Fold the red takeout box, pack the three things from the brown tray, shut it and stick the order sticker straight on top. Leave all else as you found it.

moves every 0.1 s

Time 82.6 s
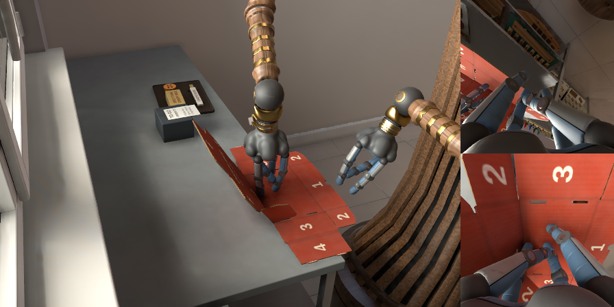C534 R526714538500600500590500457000t500527660i535506690m499534689r466504690e530592628 L592719544450585482580553527000t500472660i532495689m499464690r468496690e659651458

L495533503499499506500e470494502
Ri490497498r505498498 L488537498499500504500e483498504
Ri489497497 L485530495e492500503
Rr506498498 L485517494
Rr507499498 L486501495501501498500
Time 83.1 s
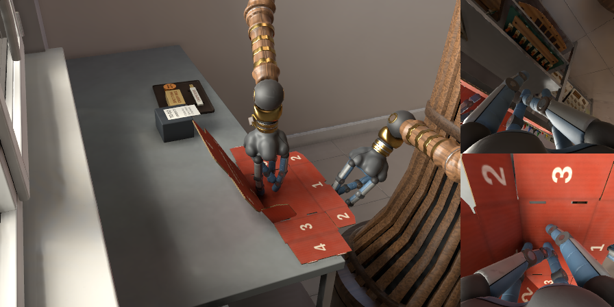C534 R526714538501600501590500457000t500527660i533506690m499534689r467503689e530592628 L586735543445581480576559527000t500472660i532495689m499464690r468496690e649650460

Ri489497497 L489487496502501497500
Rr507500498 L495476498502500495500m500502500
Rm502498500r506501499 L499469500502500493500t500498499m501503500
Rt500500501i493501498m504499501r500501501 L499466500503500492500
Rm505499501r496501502 L495466498503500493500
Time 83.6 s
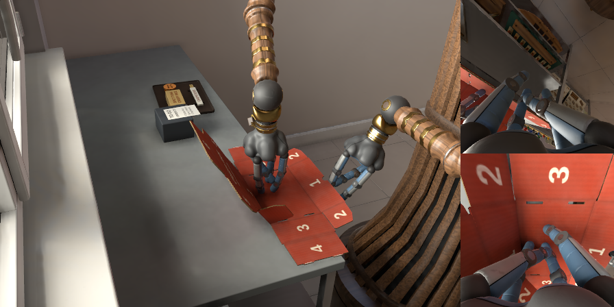C534 R526715538501600500590499456000t500526662i527502688m496531689r474503688e530593628 L584723542453587484582549529000t500473661i532495689m499466690r468496690e649648456

Rt500501499i497502500m505498500r496501501 L490467496502500494500t500500499m500501499
Rt500504496i506502502m506502501r493501502 L485470495501500496500t500499498
Rt500503497i508502502m506503501r492501502 L480475493
Rt500500499i503501500m506503500r492501502 L477481491499500502500m500500499
Rt500502497i505501501m507504500r491501502 L473488490498499505500t500495494m500501499
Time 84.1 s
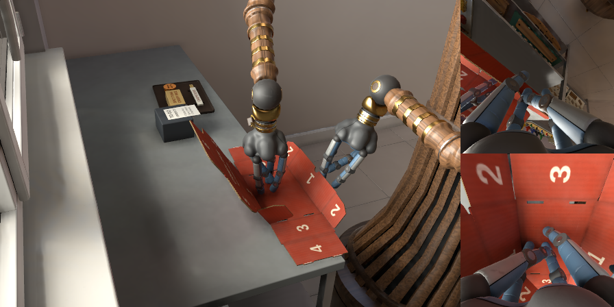C534 R525715538501600499590498456000t500526662i526505688m497531689r472504689e530593629 L575709539458590486585544529000t500474661i532495689m499469688r468496690e646646454

Rt500504496i508501502m507502500r490501502 L471495490497499506500t500498498m500499499
Rt500503497i509501502m507506501 L470502489498500506500t500499498m500496501
Ri510501502m507507502r489500502 L472508489498500506500m500497501
Ri511501503r488501503 L477513491498500507500m500496501
Ri513501503r489501503 L484513494498500506500t500499499m500497501e495498499
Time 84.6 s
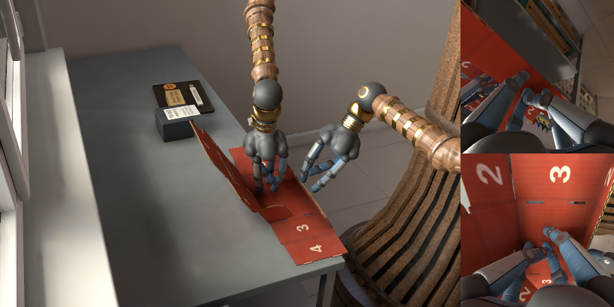C534 R525715538501600499590499456000t500527660i527505688m499532689r471504689e530593629 L560710534448584482579555528000t500474660i532495689m499470687r468496690e644645455

Rm507506501r488500503 L493507496t500498498m500497501e496498498
Ri513501503m506504502 Lt500499500m499496502
Rm505504501r492500501 Lt500498499
Ri511501502m503500500 Lt500499499m500498501
Rm502498499r493500501 Lm501500500
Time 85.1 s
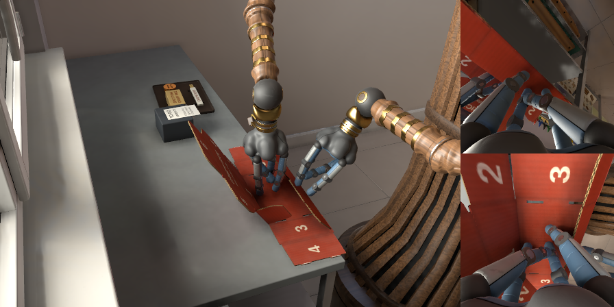C534 R525714538500600499590499456000t500527660i532505690m502536690r465503690e530593629 L558712533446582481577557527000t500474660i532495689m499468689r468496690e643644454

Rm501497500r494501501 Lt500499498m500499500
Ri509501502 L500501500t500499499
Ri508501502m500496499r495501500 L504498501500500498500t500498498m500502500
Rm499497499r496501500 L513491504501500495500t500499499m501503500
Ri509501502r497501500 L525487509503500493500t500498498m501506499
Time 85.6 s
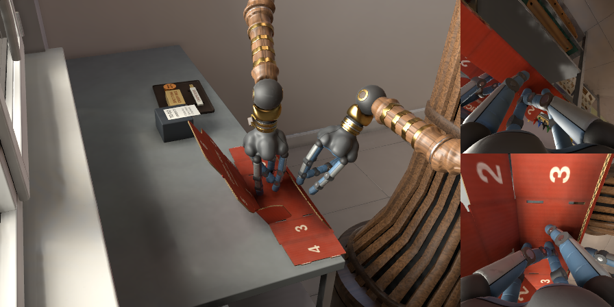C534 R525714538501600499590499456000t500527660i532505690m502536690r464503690e530593629 L561710534448584482579555528000t500474660i532495689m499468689r468496690e643644454

Rm498494499r496502501 L538490514503500492500t500499499
Rr501502500 L543496515502500492500t500498498m500507498
Ri511501502m497493499r497502501 L537502513502500493500t500499499m500502499
Rt500501499i510501501m497493497r498502501 L525504510502500495500t500498498m500500499
Ri509501501m496494497 L513502505t500499499m500498499
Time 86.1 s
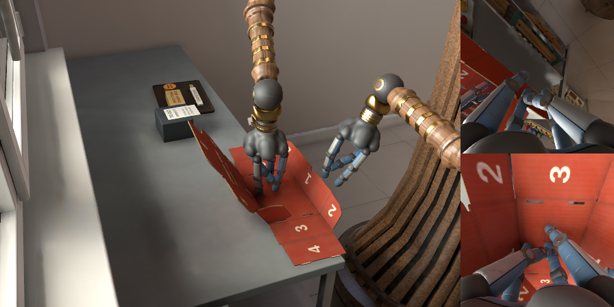C534 R525714538501600499590499457000t500527660i531505690m502535690r465503690e530593629 L579708541459590486585544530000t500474660i532495689m499468688r468496690e648646455

Ri510501501m496493497r500503500 Lt500499498m500496500
Rm498499499 Lt500499500m500497500
Rt500500499i508500502m499500499 Lt500504504m500501500
Ri510500502m499501499r501502500 Lt500503504m500502500
Rt500500499i507500502m499502500 Lt500501501
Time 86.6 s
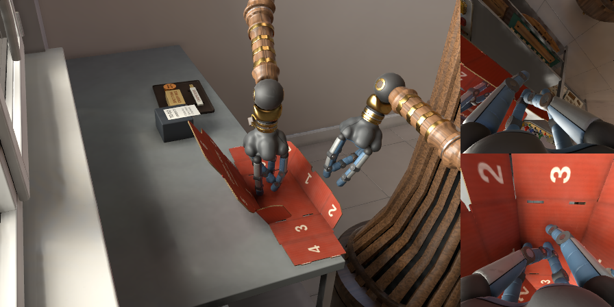C534 R525714537500600499590500456000t500527659i533506689m500533688r465504690e530592628 L580709541459590486585543530000t500476663i532495689m499467688r468496690e648647455

Rt500499501i508500502r502502499 L501501500t500499500m500503500
Rt500498503m499499500r499502500 Lt500497498m500504500
Ri508499502m500498500r501501499 Lt500497498
Rt500501500m500497500r503501499 Lt500499499m500501500
Rt500501500i510499502m500496500
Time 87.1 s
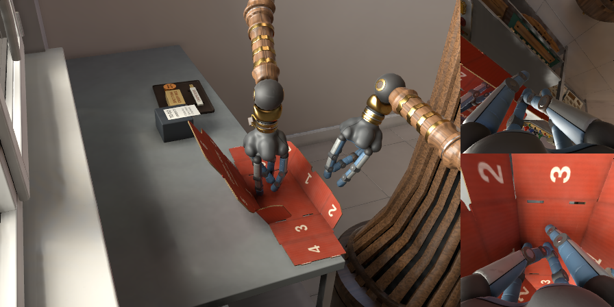C534 R525714537500600500590500456000t500526662i532506690m499533688r465503690e530592628 L580709541459590486585543530000t500475662i532495689m499468689r468496690e648647455

Rt500501499i506499501m500499500r504502499 L500500500
Ri505499500m500498500 L505502492t500498498m500501500
Rt500501499i506499501m500497500r505502499 L511505481t500498499
Rt500502499i509499501 L515507468500501498500
Rm500498500r506502499 L517508459501503496500t500499499m500502500e514469458
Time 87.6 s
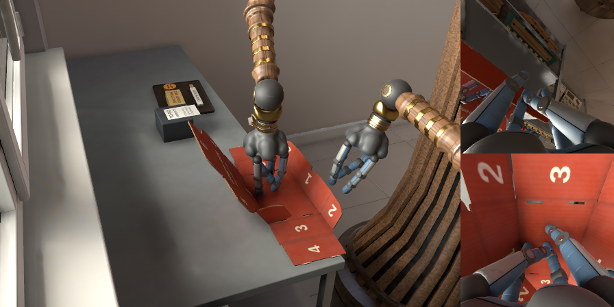C534 R525714537500600500590500456000t500526662i532506690m499533689r465503690e530592628 L584711533460591486586542529000t500474662i532495689m499467689r468496690e652642446

Rt500501499r507502499 L513506454504508492500t500496496e519461452
Rt500501499i506499501r507502498 L507502452508513486500t500496496e528460454
Ri508499502m500498500r505502499 L503499453510515484500t500498499m500502500e522455457
Ri508499502m500497500r504502499 L501498454511515484500
Rr506502498 L495498460510513487500t500497498m500502500
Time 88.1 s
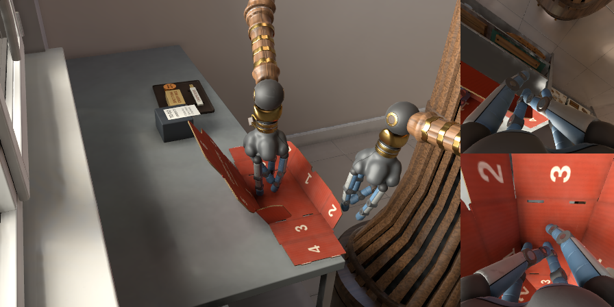C534 R525714537500600500590500456000t500525662i533505690m499533690r466503690e530592628 L589713507481598506598518512000t500474662i532495689m499465690r468496690e661617422

Rt500501499i506499501m500498500r504502499 L482497473507508492500t500496496
Ri505499501r505502498 L473498483503506496500
Rm500499499r503501499 L469499488501509499500
Ri504500501m500500499 L469499490500514500500t500497497
Rt500501498m501500499r498499501 L472498491499522501500t500498499e464476498
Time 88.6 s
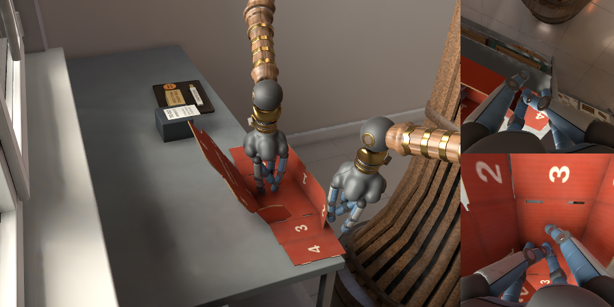C534 R526714537501600500590499456000t500525663i532504689m498532689r472505688e530593628 L576712497491599515599510494000t500474662i532495689m499465690r468496690e650605417

Rm502498499r496498501 L475497493499528502500e463472498
Rt500501499i504501502m502501500r495498501 L478496496499530503500t500497498e466474500
Rt500502498m501502501r494498501 L482496499499531504500t500496497m500502499e470477502
Rt500503498i506501502m500503501 L483497500498532504500e471479504
Ri508501502r495497501 L484499502498532505500e471482507
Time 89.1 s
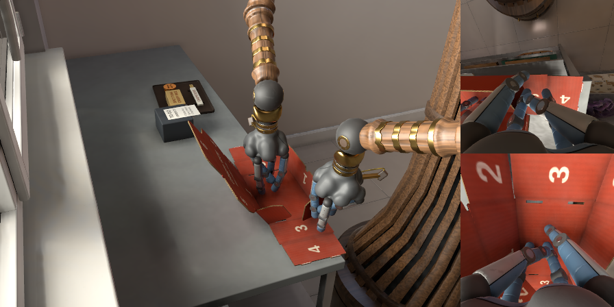C534 R526714538501600501590500457000t500526661i530504690m499532689r471505688e530592628 L565711494495598516579514440000t500473661i532495689m499465690r468496690e632591417

Ri507501501m500501501r496497501 L485500504498531505500
Rt500501499i510501502 L485500505498531505500t500499499m500501499
Rt500500499i509501502 L485500507498532505500
Rt500500499m500499500r497498501 L486501508498532505500t500498498m500498500
Rt500502498 L487501511499531504500m500496501e474489513
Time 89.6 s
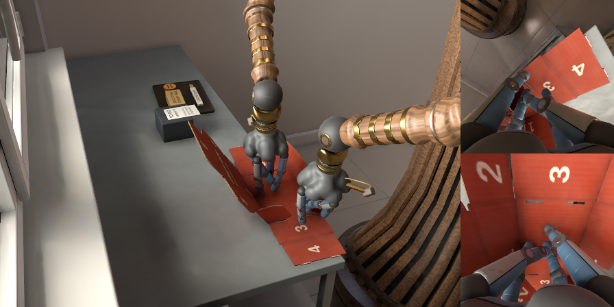C534 R526714537501600500590499457000t500525662i531505690m500532690r470503689e530592628 L557711497495598517534517408000t500473661i532495689m499466689r468496690e619584422

Rm500500499r496499502 L488501512499531504500t500498498m500496501e474489514
Ri508502501r495499502 L490501513499532505500e477492514
R502510503i510502501m499500500r492499502 L491500514499531505500t500498498m500500501
Rm499498500r492499502 L493500515499531505500m500501501
L494501514499528504500m500503500
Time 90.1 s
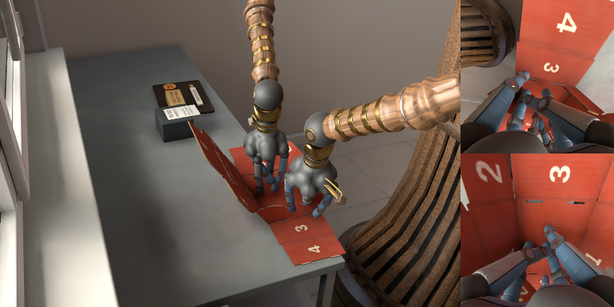C534 R526714537500600499590499457000t500526662i530505690m500532689r471503689e530593629 L551712504497598517467515407000t500472660i532495689m499462691r468496690e607579429

Rt500501499i511502501m499498500r491500502 L496501511499522503500m501509499
Ri512502501r495500501 L498500508500515502500t500498499m501510498e490497508
Ri512502501r497500500 L499500504500506501500m500508498
Ri513502500m500499500r489500502 L500500501500501501500t500497497
Rr495501501 Lt500499499m500506498
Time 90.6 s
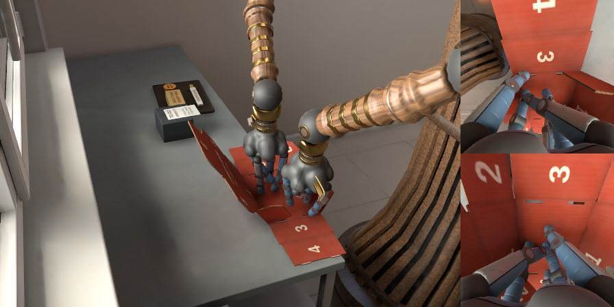C534 R526714538501600500590499457000t500525662i530505690m499533690r471503690e530593629 L549712507498598517446513417000t500474662i532495689m499461691r468496690e603577433

Rt500501499i514502500m500499500r499501500 Lt500498497m500505498
Ri514502500r495501500 Lt500499498m500503498
Ri508501501 L501499500500497499500t500501500m500502498
Ri505501501 L502499497500491498500t500500499m500500498
Ri503500501m498500500r495502501 L504499493500484498500t500500499m500500498
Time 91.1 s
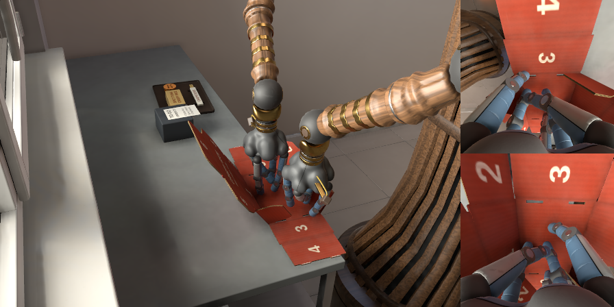C534 R526714538501600499590499457000t500525662i539507688m500532690r469502689e530593629 L550712507498598517452514414000t500475662i532495689m499465689r468496690e604578432

Ri502500502r497502500 L506499489500477497500t500499499m500496500
Rt500501499m499500499 L507499487501473496500t500498499m501503500e514505490
Ri501499502m499500499r499503500 L507499488501472496500t500498499
Rm499499499r499503500 L509499487501472496500t500498498m501505500
Rt500501499i501498501m500499499r498503501 L512498485501472496500t500499499m500503500
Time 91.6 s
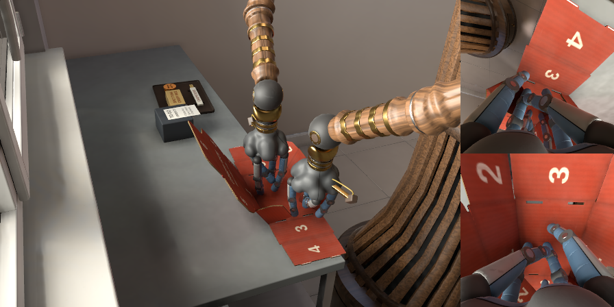C534 R526714538501600501590500456000t500525662i536507690m499533689r468503689e530592628 L553712500496598517500517401000t500473660i532495689m499467689r468496690e613581425

Ri501498501m500501500r499503501 L513497484501472496500t500499500m500497501e521504487
Rt500501499i500497500m501499499 L514497484501473496500m500498500
Rt500501499i502497501m501500500 L513497487500476496500
Ri501497500r496503501 L510498490500481497500m500503500
Rt500501499m500501500 L507499494501488498500t500499499m500504500
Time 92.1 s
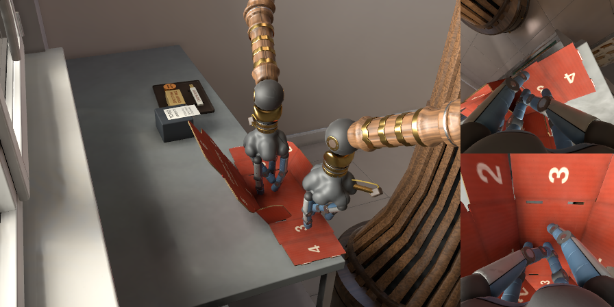C534 R526714538500600501590500456000t500526661i536507690m499533688r469503689e530592628 L560710492495599516544517412000t500473661i532495689m499464689r468496690e625583418

Ri500496500m500499500r496504501 L503500497500495499500
Rt500501499 Lm500503500
Rt500502499i497496500m500496499 L499499502500500500500m500504499
Rt500504497i498496500 L500499501m500504499
Rt500503498i498495500 Lt500499499
